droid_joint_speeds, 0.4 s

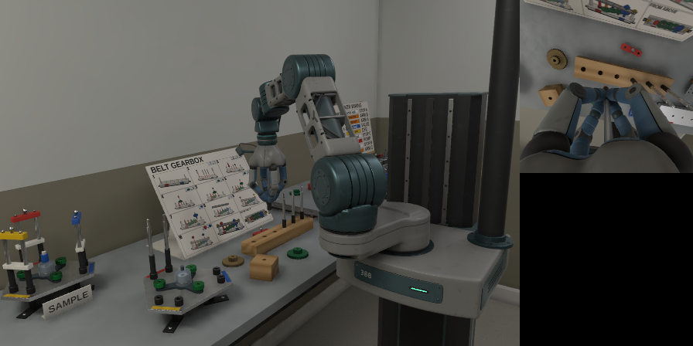R joints 12 107 31 83 0 66 92, 0 -419 161, 0 0 -100, -85 53 0, 6, tips 0 -13 156, 13 0 157, 0 12 157, -12 0 157. Torso joints 586. Base. Camera 901 335 492, -74 -64 -22, -65 76 -4

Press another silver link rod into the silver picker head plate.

[-0.45, -0.01, -0.29, 0.41, -0.03, -0.12, 0.29, 1.00, 0.000, 0.000, 0.000, 0.000, 0.000, 0.000, 0.000, 0.000, 0.000, 0.000, 0.000, 0.000, 0.000, 0.000, 0.000, 0.000]
